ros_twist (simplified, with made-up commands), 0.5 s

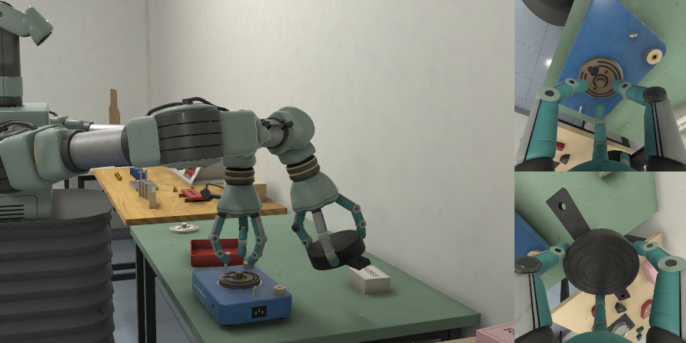R 616 -307 150, 38 -6 -92, 50 -83 26, 100, tips 0 -56 147, 51 29 147, -51 29 147. L 466 -174 108, 0 0 -100, 42 91 0, 42, tips 0 29 146, 25 -15 147, -25 -15 147. Base. Camera 114 -1424 489, 29 94 -16, 96 -30 0

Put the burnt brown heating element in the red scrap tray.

right_twist: {linear: {x: 0.000, y: 0.000, z: 0.000}, angular: {x: 0.00, y: 0.00, z: 0.00}}
right_gripper: {position: 0.085}
right_thumb: {thumb_x: 0.000, thumb_y: 0.000, thumb_z: 0.000}
right_index: {index_x: 0.000, index_y: 0.000, index_z: 0.000}
right_middle: {middle_x: 0.000, middle_y: 0.000, middle_z: 0.000}
left_twist: {linear: {x: -0.001, y: -0.003, z: -0.044}, angular: {x: 0.00, y: 0.00, z: 0.00}}
left_gripper: {position: 0.024}
left_thumb: {thumb_x: 0.000, thumb_y: -0.018, thumb_z: -0.001}
left_index: {index_x: -0.015, index_y: 0.007, index_z: 0.000}
left_middle: {middle_x: 0.019, middle_y: 0.011, middle_z: 0.000}
cmd_vel: {linear: {x: 0.000, y: 0.000}, angular: {z: 0.000}}
